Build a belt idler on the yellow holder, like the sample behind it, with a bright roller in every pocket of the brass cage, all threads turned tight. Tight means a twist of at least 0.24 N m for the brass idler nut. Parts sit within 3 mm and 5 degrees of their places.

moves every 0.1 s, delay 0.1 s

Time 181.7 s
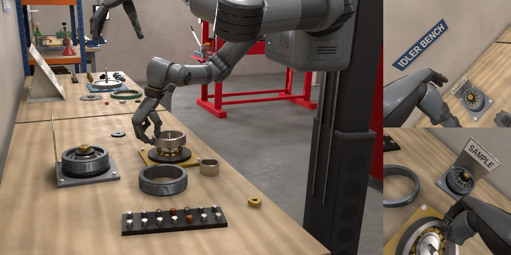C518 R469605545532594511411534469005t517536623i524558624m506558625r486543557e526561624 L449523523500600500599500516096t517513622i529394623m506393625r482393621e523509458

hold
R501498501500500500500m500478487
R502498501500500502500
R502499501500500502500
R501501501
R500503501
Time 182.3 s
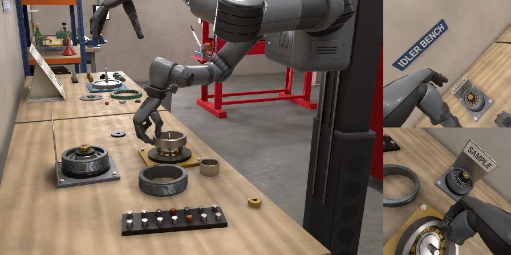C518 R470605546529595511410531469005t517536623i524558624m506558625r486543557e527561625 L449523523500600500599500516096t517513622i529394623m506393625r482393621e523509458

R500504500
R501504499
R501503500
R501503500
R500503500
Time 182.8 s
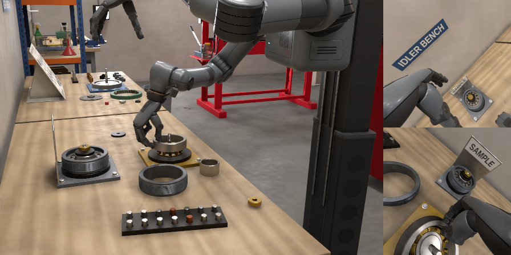C518 R470608546529595511410531469005t517536623i524558624m506558625r486543557e527562625 L449523523500600500599500516096t517513622i529394623m506393625r482393621e523509458

R500504500
R500504500
R501504500
R501503500
R501503500
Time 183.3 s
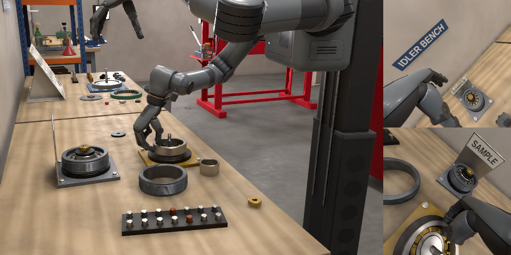C518 R470611546530595511410531469005t517536623i524558624m506558625r486543557e528563625 L449523523500600500599500516096t517513622i529394623m506393625r482393621e523509458

R501498500
hold
hold
hold
hold
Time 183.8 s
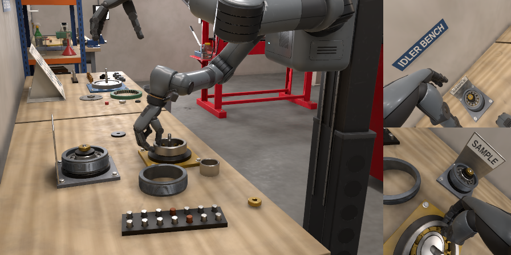C518 R470611546530595511410531469005t517536623i524558624m506558625r486543557e528563625 L449523523500600500599500516096t517513622i529394623m506393625r482393621e524509458

hold
Rt506533484i499483493m500480488
Rt505526489i499487495m500483490r500500499
Rt503519493i499490497m500486493
R500497500t502512496i500494498m500489494
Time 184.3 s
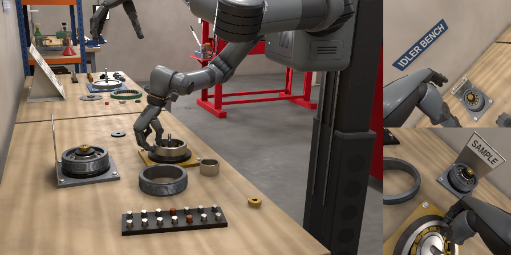C518 R470611546530595511410531469006t518536623i524558624m506558625r486543556e528563625 L449523523500600500599500516096t517513622i529394623m506393625r482393621e523509458

R500497500t501510497i500495499m500491496
Rt501508498i500496499m500492496
Rt500507498i500497499m500494497
Rt500506498i500498499m500495498r500500501
R501498500500500500500t500505498i500499499m500496498r500500502
Rm500497499r500499502
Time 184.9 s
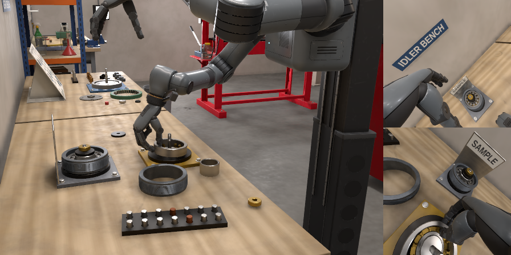C518 R470611546530595511410532469008t518533624i525558625m506557624r486543556e528563625 L449523523500600500599500516096t517513622i529394623m506393625r482393621e523509458

Rt499505499i500499500r500499502
R501501500500500501500t499503499m500498499
R501500500t500501500i500499500m500499500r500501500
R501499500t501499500i500501500m500501500r500501499
Rt501498500m500501500
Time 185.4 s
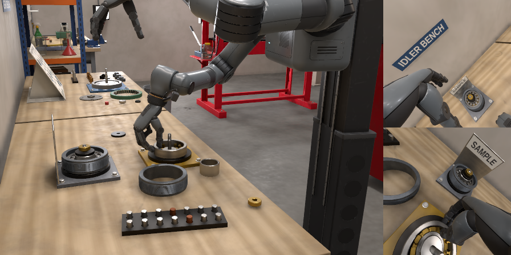C518 R470611546528595510410530469008t517533623i525559625m506557625r487542558e528563625 L449523523500600500599500516096t517513622i529394623m506393625r482393621e523509458

Rt500497500i500502500m500502500
Rt500497500i500503500m500503500
Rt500498500
R500499501i500501500m500503500r500499502
R500492501t499500500r500499505
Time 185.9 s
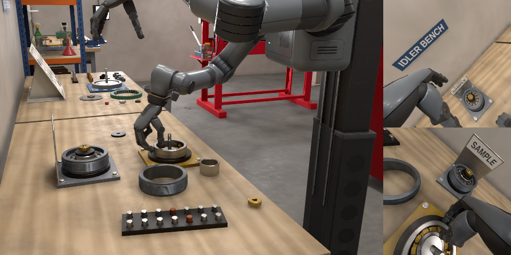C518 R470611546529595511410531469016t518530624i525563625m506561625r486543557e528563625 L449523523500600500599500516096t517513622i529394623m506393625r482393621e524509458

R500484500r500499505
R499474500r500499505
R499465500i500501500r500499504
R500457500500500499500r500499504
R500451499
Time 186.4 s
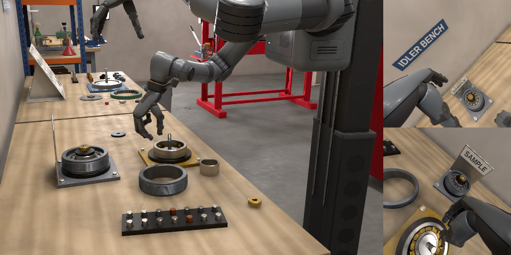C518 R470598546529595510410530469017t517530624i525563625m506563625r487541565e526561625 L449523523500600500599500516096t517513622i529394623m506393625r482393621e524509458

R499450499
R499451499
R500463500
R500476500
R500488500e495495500
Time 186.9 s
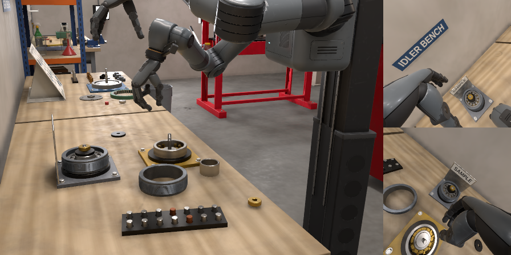C518 R470575546529595510410531469017t517530624i525563625m506563625r487540567e520556623 L449523523500600500599500516096t517513622i529394623m506393625r482393621e524509458

Re497497502
hold
hold
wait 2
R500500499
R500501499
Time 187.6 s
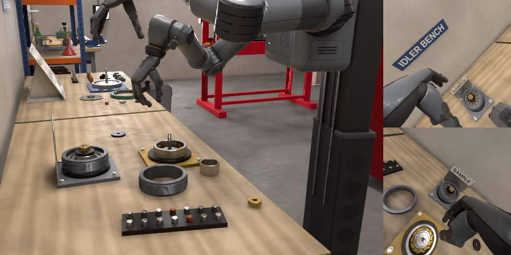C518 R470573546529595511410531469017t517530624i525563625m506563625r487540567e518555623 L449523523500600500599500516096t517513622i529394623m506393625r482393621e523509458

hold
R500500500
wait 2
R500500501499500500500
R499501504498500499500
R499502509497500498500
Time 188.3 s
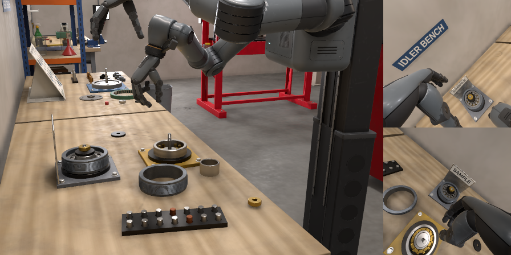C518 R470573546529595510410531469017t517530624i525563625m506563625r487540567e518555623 L449523523500600500599500516096t517513622i529394623m506393625r482393621e523509458

R498504517496500496500e511507510
R497505525494499495500e517510514
R497506533492499495500e522512518
R497507542490500495500e527512523
R498508550489501496500e532512526
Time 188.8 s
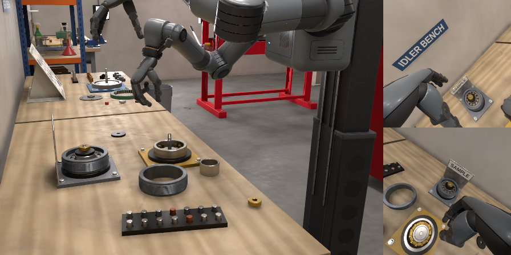C518 R469575556536593501413534464017t517530624i525563625m506563625r487540567e525559629 L449523523500600500599500516096t517513622i529394623m506393625r482393621e524509458

R500508557489501498500e536510528
R502507565490501499500e541508530
R505505572491501502500e545504531
R510502576492502505500e548501531
R514498578495502507500e550497530
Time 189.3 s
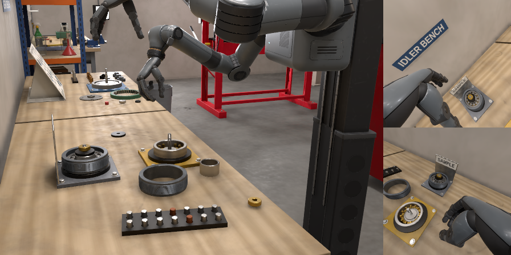C518 R469579587538591483413529459017t517530624i525563625m506563625r487540567e546564644 L449523523500600500599500516096t517513622i529394623m506393625r482393621e524509458

R518493579498501509500e550491528
R521488576501501510500e549486526
R524484572503500511500e548482524
R524480564506499511500e544479521
R524477557508498511500e539477518
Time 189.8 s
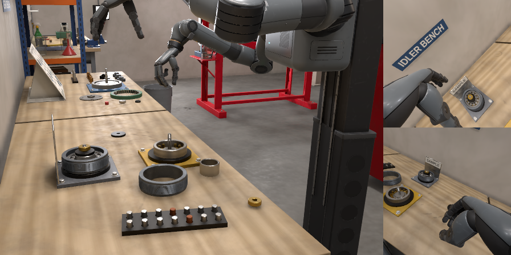C518 R480574631519596479409509460017t517530624i525563625m506563625r487540567e573559659 L449523523500600500599500516096t517513622i529394623m506393625r482393621e523509458

R522476547508497509500e534477515
R520477539509496508500e529477513
R517478531509496507500e525478511
R514481523507497506500e520480508
R509485515505497504500e514485505
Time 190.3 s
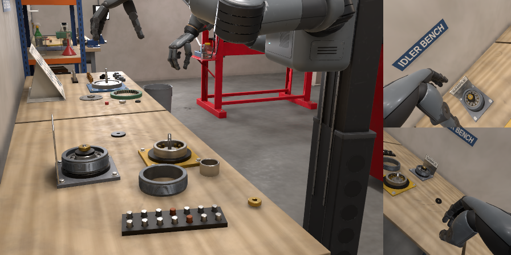C518 R489563652504600494410501456017t517530624i525563625m506563625r487540567e591547666 L449523523500600500599500516096t517513622i529394623m506393625r482393621e523509458

R506489510504498502500e508490504
R503494505503499501500e504495502
hold
hold
hold
hold
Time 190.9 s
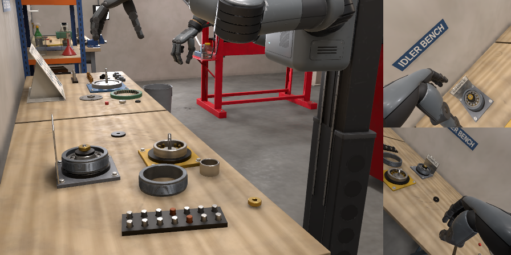C518 R492558657500600500412500453017t517530624i525563625m506563625r487540567e596542668 L449523523500600500599500516096t517513622i529394623m506393625r482393621e524509458

hold
L501502498
L502507495501498500500e503508497
L503512491501497500500e505515496
L505517486501496500500e507523496
L507521482502494500500e511528494
L509525477503492499500e515532492
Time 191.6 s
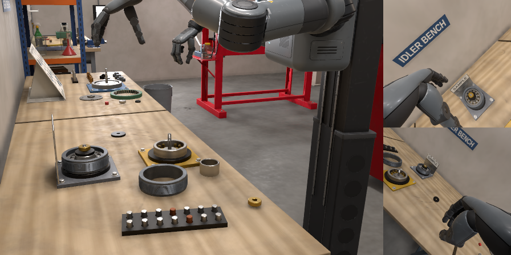C518 R492558657500600500412500453017t517530624i525563625m506563625r487540567e596542668 L451528519500600501598500519096t517513622i529394623m506393625r482393621e526515456

L512527473502491499500e519535492
L515530468502489499500e524539492
L518532465502487500500e529540492
L522533461501485500500e534540492
L526531459501484499500e537537494
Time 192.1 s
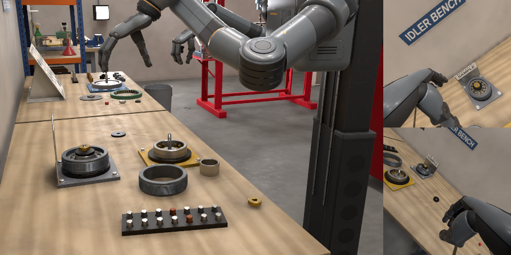C518 R492558657500600500412500453017t517530624i525563625m506563625r487540567e596542668 L458543504500600506593498537096t517513622i529394623m506393625r482393621e537534452

L530529457500484499500e541534495
L532527457499483499500e542531497
L534525458498483499500e542526498
L535522461498483499500e541522499
L534518464497485498500e538517500
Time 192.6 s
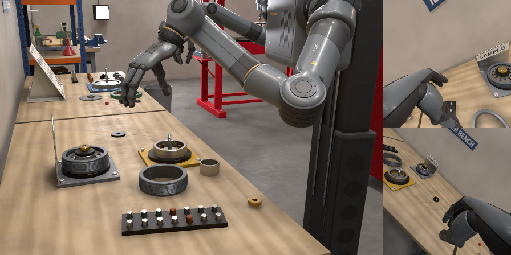C518 R492558657500600500412500453017t517530624i525563625m506563625r487540567e596542668 L474558481499600506577497563096t517513622i529394623m506393625r482393621e560552449

L532515469497486498500e533513501
L527511475497488499500e528509501
L522508480497491499500e522506500
L516505486498494499500e515504500
L509503492499497499500e508502500
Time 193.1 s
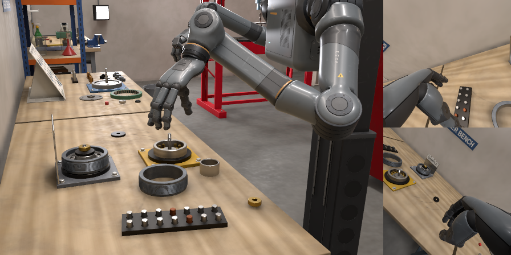C518 R492558657500600500412500453017t517530624i525563625m506563625r487540567e596542668 L490565466499600501560500580096t517513622i529394623m506393625r482393621e577559449

hold
hold
hold
Lm500502500
Lm500519499r501511501
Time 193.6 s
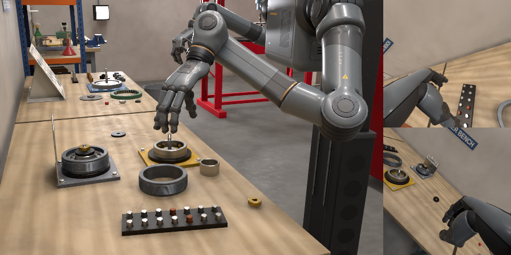C518 R492558657500600500412500453017t517530624i525563625m506563625r487540567e596542668 L492566464500600500558500581096t517513622i529394623m506393625r482393621e579559449

Lm500544486r504542495
Li500501500m500555464r505563468
Lm500541457r504551450
Lr501524457
hold
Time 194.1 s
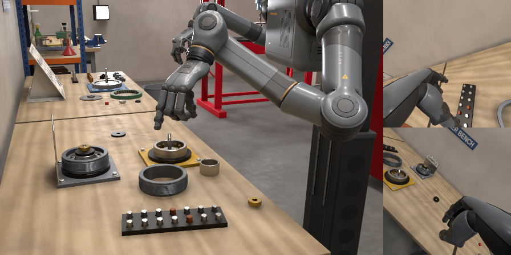C518 R492558657500600500412500453017t517530624i525563625m506563625r487540567e596542668 L492566464500600500558500581073t517513622i529395624m506452592r487457592e579559449

Lm500501494r500501493
Li500501501m500500495r500499495
L497500497t500494502i499511502
L491501492t500489502i499517500
L483504485t500488501
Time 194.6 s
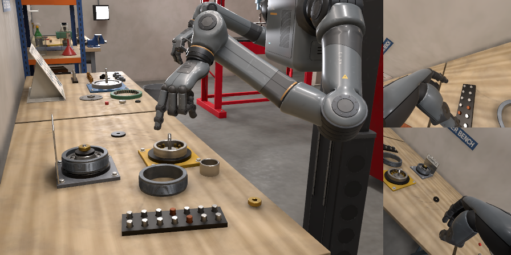C518 R492558657500600500412500453017t517530624i525563625m506563625r487540567e596542668 L492566464500600500558500581070t517513622i529396624m506456576r487460568e579559449

L476509479t500489499i499510492
L472517476500499500500t500490494i500510486
L469525473t500488487i499510486
L470533474t500488486i499510492
L473539477t500490489i499510497e494498500
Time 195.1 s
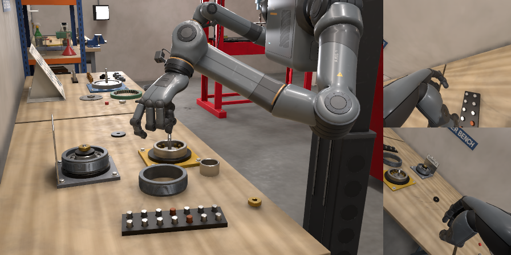C518 R492558657500600500412500453017t517530624i525563625m506563625r487540567e596542668 L479573452501600500558499582036t517492618i527422611m506456575r487460567e574558449

L477544480t500490495i499511500
L481547483t500490498i500505500
L485549488t500491500i500502500
L489548491t501496499i500505498m500500499r500500499
L493543495499500501500t500503500i500502500m500500501r500500499
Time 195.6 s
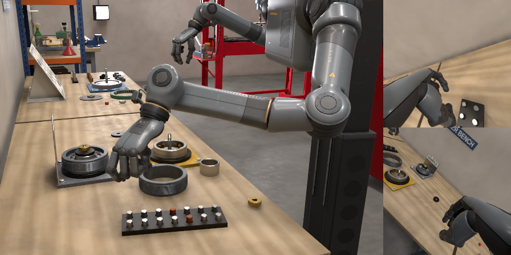C518 R492558657500600500412500453017t517530624i525563625m506563625r487540567e596542668 L467596442501600500558499582014t517476608i526433609m506456575r487460567e571559451

L496535498t500499500m500500501r500499500
L499527500r500500501e500503504
L500519500t500496500e501501502
L500512500t500494498i499507497m500500498r500500499e501501501
Lt500499500i500500499m500500499r500500499
